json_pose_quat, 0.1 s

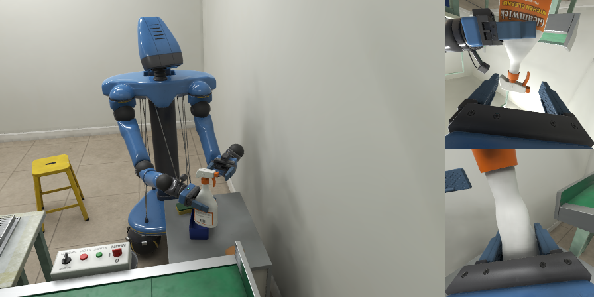R 781 147 209, 57 79 -23, 81 -58 0, 60. L 715 193 310, 81 -58 -4, 58 81 0, 84. Camera 1915 -31 1037, -88 18 -44, 20 98 0
{"right": {"position": [0.781, 0.147, 0.209], "rotation": [0.283, -0.697, -0.358, -0.553], "gripper": 0.060}, "left": {"position": [0.715, 0.193, 0.310], "rotation": [0.661, 0.219, 0.685, -0.212], "gripper": 0.084}}

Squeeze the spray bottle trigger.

{"right": {"position": [0.780, 0.147, 0.212], "rotation": [0.283, -0.697, -0.359, -0.553], "gripper": 0.050}, "left": {"position": [0.714, 0.192, 0.312], "rotation": [0.662, 0.219, 0.685, -0.212]}}
